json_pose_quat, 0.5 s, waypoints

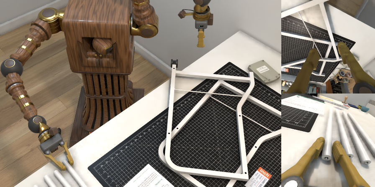R 728 -45 767, 70 68 -22, 69 -72 0, 18. L 239 470 1007, -1 14 -99, -99 11 2, 43. Camera 1299 252 1878, -65 -2 -76, -5 100 1
{"right": {"position": [0.728, -0.045, 0.767], "rotation": [0.233, -0.726, -0.293, -0.577], "gripper": 0.018}, "left": {"position": [0.239, 0.470, 1.007], "rotation": [0.044, -0.665, 0.744, 0.053], "gripper": 0.043}}

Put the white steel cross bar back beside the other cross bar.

{"right": {"position": [0.730, -0.043, 0.768], "rotation": [0.234, -0.726, -0.293, -0.577], "gripper": 0.030}, "left": {"position": [0.238, 0.470, 1.007]}}
